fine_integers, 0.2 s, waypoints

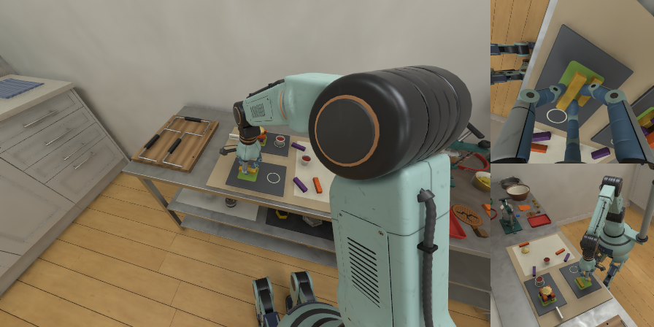R 481 128 70, -1 0 -100, 92 -38 -1, 22, tips 0 -19 147, 16 11 146, -15 11 146. Base. Camera 60 199 581, 66 -9 -75, -14 -99 0
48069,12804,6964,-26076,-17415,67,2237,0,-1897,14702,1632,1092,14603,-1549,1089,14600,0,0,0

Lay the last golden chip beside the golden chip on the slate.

47970,12818,5264,-26080,-17410,64,742,0,-1457,14515,1389,801,14475,-1324,794,14468,-1,-1,0
